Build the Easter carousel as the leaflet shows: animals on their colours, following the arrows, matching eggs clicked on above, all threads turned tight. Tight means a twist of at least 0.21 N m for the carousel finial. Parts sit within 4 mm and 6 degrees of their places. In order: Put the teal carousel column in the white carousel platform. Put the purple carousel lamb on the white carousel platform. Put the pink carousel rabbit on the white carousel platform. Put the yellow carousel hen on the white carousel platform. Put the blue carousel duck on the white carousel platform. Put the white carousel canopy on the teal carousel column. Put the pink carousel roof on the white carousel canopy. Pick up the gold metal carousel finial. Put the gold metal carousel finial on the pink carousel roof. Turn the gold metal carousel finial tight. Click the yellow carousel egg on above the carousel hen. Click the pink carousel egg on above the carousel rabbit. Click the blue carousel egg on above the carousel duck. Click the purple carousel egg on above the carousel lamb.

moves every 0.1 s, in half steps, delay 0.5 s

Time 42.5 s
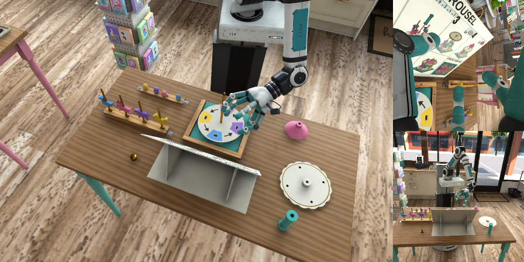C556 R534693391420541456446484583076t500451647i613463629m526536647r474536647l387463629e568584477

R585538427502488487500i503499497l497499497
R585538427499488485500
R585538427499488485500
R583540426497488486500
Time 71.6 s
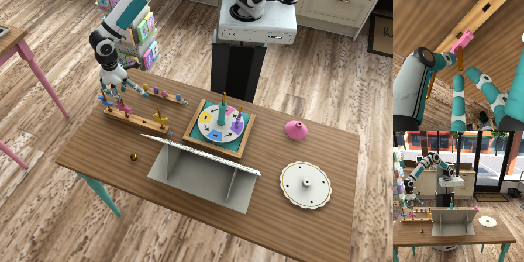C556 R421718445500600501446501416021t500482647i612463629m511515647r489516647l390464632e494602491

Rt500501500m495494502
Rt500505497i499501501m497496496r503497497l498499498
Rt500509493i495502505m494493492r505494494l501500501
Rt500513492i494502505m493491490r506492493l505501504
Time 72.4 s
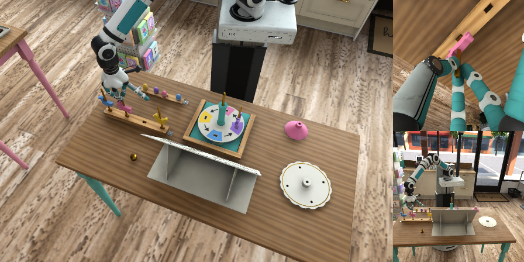C556 R421721445500600500446500416004t500489648i612463629m506507650r493508648l390464631e493603490

R503476501i494502504l505502504
R505456503
R518442504i494502503l504501502
R539440504l499500499
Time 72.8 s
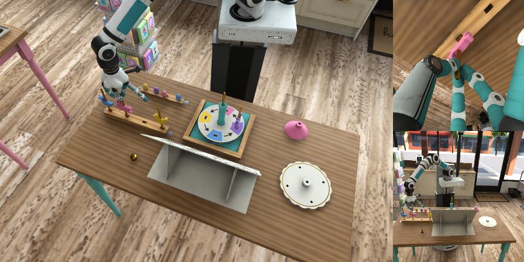C556 R421722445500600500446500416003t500491646i606466635m505507647r494508646l396466637e493603490

R573448505t500510494i495502503
R604462507i495502503
R619474509
R623482507
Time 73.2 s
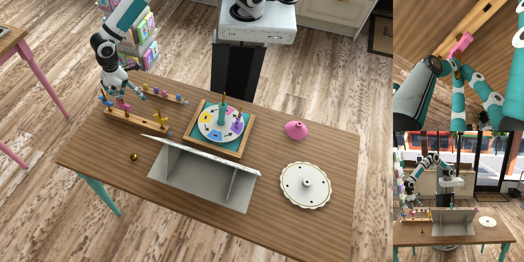C556 R421717445500600500446500416003t500491646i599468640m506507647r494508646l401468641e494601491

R623488507501500497500
R623490509
R623492509
R623494509501498497500
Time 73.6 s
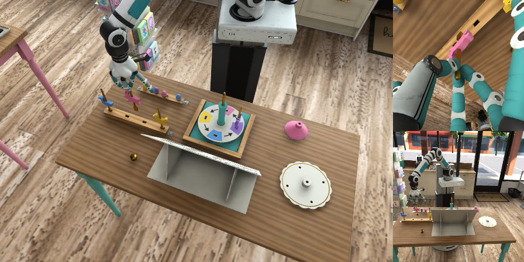C556 R435707445500600500446500416003t500491646i593470644m506507647r494508646l405469643e505589495

R623494507
R621496508
R621498508
R621500508501500497500
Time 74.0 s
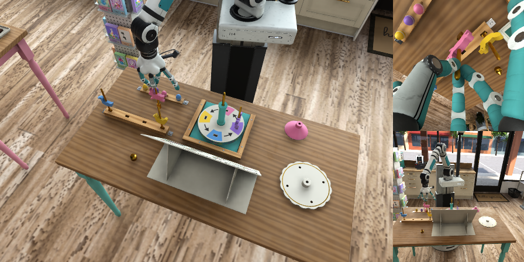C556 R461704447500600501446501416003t500491646i590471645m506507647r494508646l405469643e521578499

R621502508
R621506508
R618510507
R610512507
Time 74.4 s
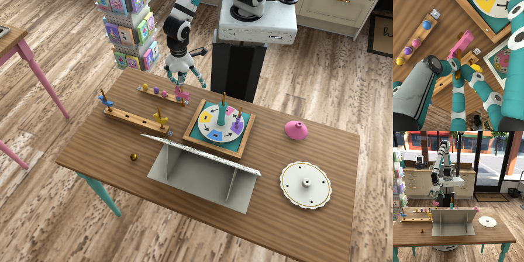C556 R485703448500600501447501415003t500491646i590471645m506507647r494508646l405469643e535571505

R586518505
R558524504
R528516501
R508504499
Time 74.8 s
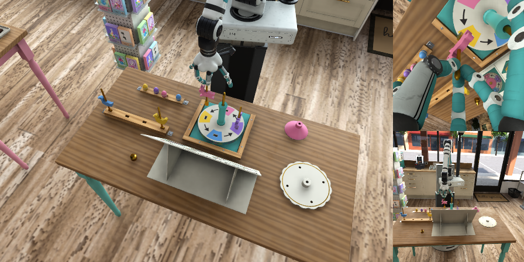C556 R514704450500600502447502415003t500491646i590471645m506507647r494508646l405469643e545568511

hold
hold
hold
hold
